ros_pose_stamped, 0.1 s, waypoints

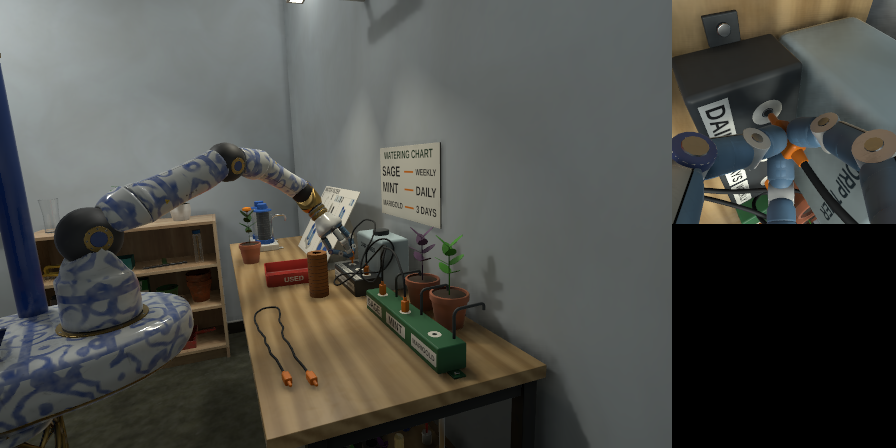R 734 75 85, 34 -49 -80, 51 -62 60, 5, tips 0 -7 143, 12 4 145, -12 4 144. Base. Camera 37 -853 384, 57 81 -17, 81 -58 -5
pose: {position: {x: 0.7344, y: 0.0751, z: 0.0855}, orientation: {x: 0.896, y: 0.314, z: 0.087, w: 0.302}}
gripper: {position: 0.0051}
thumb: {thumb_x: 0.0000, thumb_y: -0.0067, thumb_z: 0.1427}
index: {index_x: 0.0115, index_y: 0.0043, index_z: 0.1447}
middle: {middle_x: -0.0119, middle_y: 0.0043, middle_z: 0.1444}
base: {forward: 0.0000, left: 0.0000, turn_left: 0.000}

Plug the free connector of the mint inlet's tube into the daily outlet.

pose: {position: {x: 0.7345, y: 0.0750, z: 0.0808}, orientation: {x: 0.894, y: 0.314, z: 0.083, w: 0.308}}
gripper: {position: 0.0111}
thumb: {thumb_x: 0.0000, thumb_y: 0.0018, thumb_z: 0.1375}
index: {index_x: -0.0194, index_y: -0.0056, index_z: 0.1222}
middle: {middle_x: 0.0190, middle_y: -0.0047, middle_z: 0.1220}
base: {forward: 0.0007, left: 0.0002, turn_left: 0.000}
